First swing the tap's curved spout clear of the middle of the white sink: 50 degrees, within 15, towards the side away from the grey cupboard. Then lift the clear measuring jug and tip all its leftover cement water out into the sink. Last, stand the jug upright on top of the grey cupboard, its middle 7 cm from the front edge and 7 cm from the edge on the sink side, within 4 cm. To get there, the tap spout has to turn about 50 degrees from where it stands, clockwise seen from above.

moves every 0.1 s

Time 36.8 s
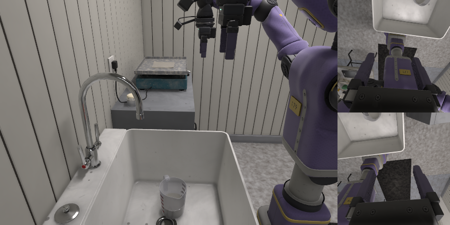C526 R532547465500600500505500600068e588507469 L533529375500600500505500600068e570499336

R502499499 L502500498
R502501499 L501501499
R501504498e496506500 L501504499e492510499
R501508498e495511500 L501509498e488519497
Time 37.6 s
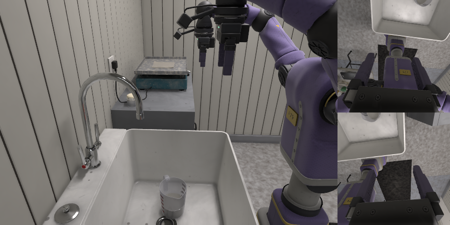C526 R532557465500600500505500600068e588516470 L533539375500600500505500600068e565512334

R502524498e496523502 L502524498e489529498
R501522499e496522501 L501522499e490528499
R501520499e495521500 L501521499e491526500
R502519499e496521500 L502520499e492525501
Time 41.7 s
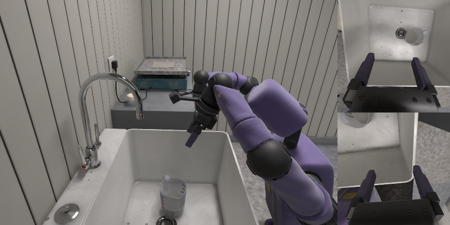C526 R532617465500600500505500600068e586582476 L513594392456589505512500599068e553575341

L476492520503503519500
L476492520504503518500
L477491520504503518500
L477490519504503519500
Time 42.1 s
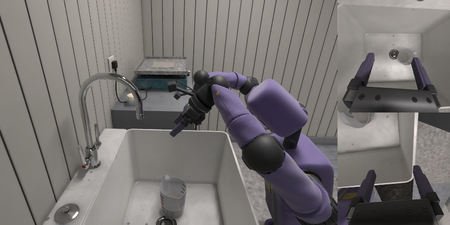C526 R532617465500600500505500600068e586582476 L502590401434574511516500599068e552575345

L476490518504503519500
L476490516504503518500
L476489515504503518500
L475489512504502518500
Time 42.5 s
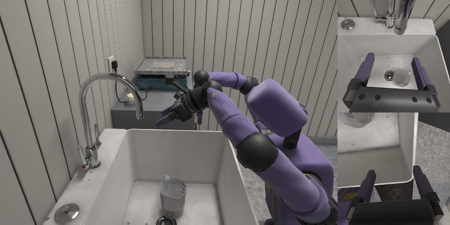C526 R532617465500600500505500600068e587582476 L491586408417553517520500598068e550576349

L474489508504502517495
L474492506504503514500
L475496505503502511500
L476501504502501507495
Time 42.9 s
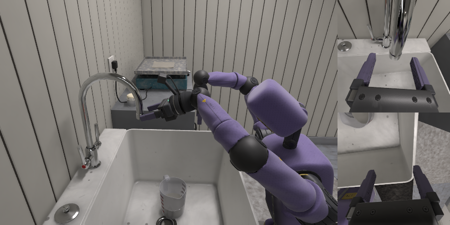C526 R532617465500600500505500600068e587582476 L479583411409536521523500597058e547580352

L478505504501501504500e493510514
L481506504
L485505503
L492504501
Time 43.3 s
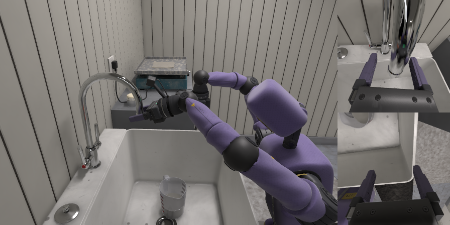C526 R532617465500600500505500600068e587582476 L470586413409534522524500597058e545584357

hold
hold
L502499498501500500495
hold
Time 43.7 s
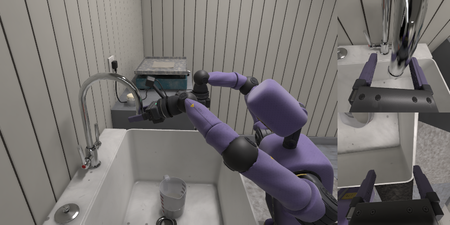C526 R532617465500600500505500600068e587582476 L470586414409534523524500597058e545584357

L501500498
hold
L502500498500500501495
hold
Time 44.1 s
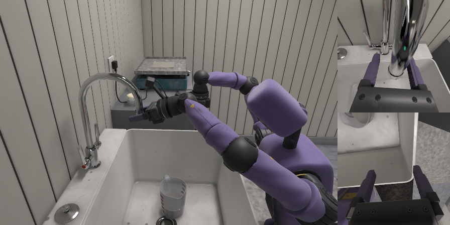C526 R532617465500600500505500600068e587582476 L470586413408533523524500597048e545584357

L502499499500500500495
hold
L502500498500500500495
hold
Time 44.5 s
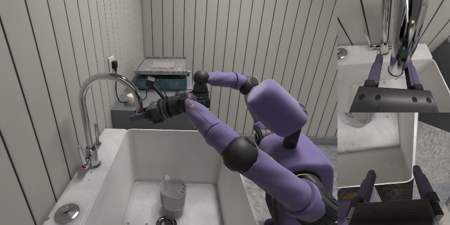C526 R532617465500600500505500600068e587582476 L470586413408533523524500597038e545584357

L501500498500500500495
hold
L502499499500500500495
hold
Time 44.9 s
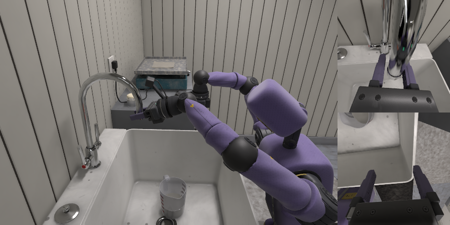C526 R532617465500600500505500600068e587582476 L470586414409534523524500597028e545584357

L502499498500500500495
hold
L502500498500500500495
hold
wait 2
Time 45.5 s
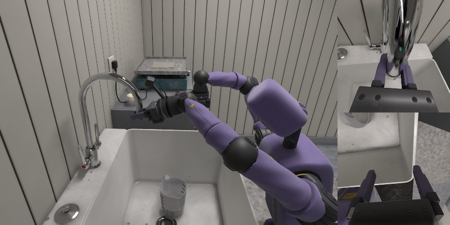C526 R532617465500600500505500600068e587582476 L470586413409534523524500597023e545584357

L500500489
L497500478
L494500469
L491500466
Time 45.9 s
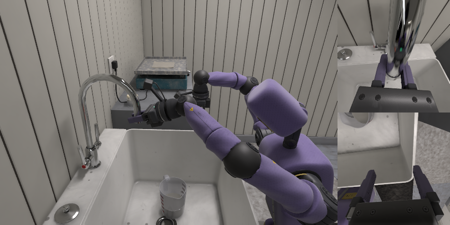C526 R532617465500600500505500600068e587582476 L469586406409534523524500597023e544584350

L488500466
L487500467e498504484
L484500468
L482499469
